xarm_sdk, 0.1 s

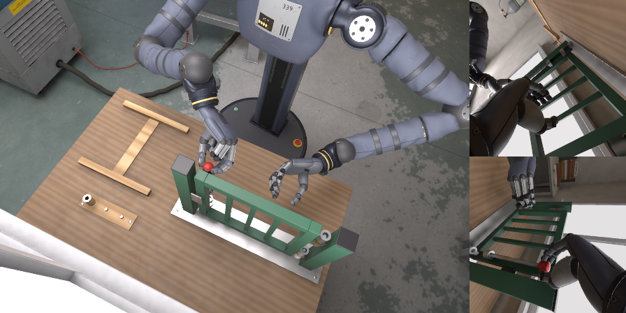R 577 84 292, 73 8 -68, -9 100 3, 18, tips 15 27 125, 24 60 126, 6 61 125, -10 43 56, -22 42 51. L 497 270 168, 99 14 0, -14 99 3, 34, tips 15 -22 124, 21 -71 126, 4 -71 125, -13 -72 122, -28 -74 109. Base. Camera 833 261 966, -41 -19 -89, -53 85 6
right.set_servo_cartesian([577.2, 84.2, 292.4, 177.7, 47.4, -176.6])
right.set_gripper_position(164)
right.move_thumb(15.2, 27.1, 124.6)
right.move_index(23.6, 59.9, 126.1)
right.move_middle(6.1, 61.3, 125.4)
right.move_ring(-9.9, 43.0, 55.7)
right.move_little(-21.7, 41.7, 51.0)
left.set_servo_cartesian([497.0, 270.0, 168.0, 81.7, 88.5, 90.0])
left.set_gripper_position(298)
left.move_thumb(14.9, -22.4, 124.4)
left.move_index(21.0, -71.2, 125.8)
left.move_middle(3.7, -71.0, 125.5)
left.move_ring(-12.7, -71.8, 121.7)
left.move_little(-27.8, -73.8, 109.3)
base.move(0.0, 0.0, 0.0)

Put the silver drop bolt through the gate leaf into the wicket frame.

right.set_servo_cartesian([577.3, 84.3, 283.2, 177.8, 47.4, -176.6])
right.set_gripper_position(36)
right.move_thumb(17.1, 45.7, 119.5)
right.move_index(22.6, 50.3, 122.7)
right.move_middle(5.4, 54.0, 122.1)
right.move_ring(-9.9, 43.2, 55.3)
right.move_little(-21.1, 41.0, 51.3)
left.set_servo_cartesian([497.0, 270.0, 168.0, 81.5, 88.5, 89.7])
left.set_gripper_position(297)
left.move_thumb(15.0, -22.5, 124.4)
left.move_index(21.0, -71.3, 125.8)
left.move_middle(3.6, -71.1, 125.4)
left.move_ring(-12.7, -72.1, 121.6)
left.move_little(-27.8, -74.0, 109.3)
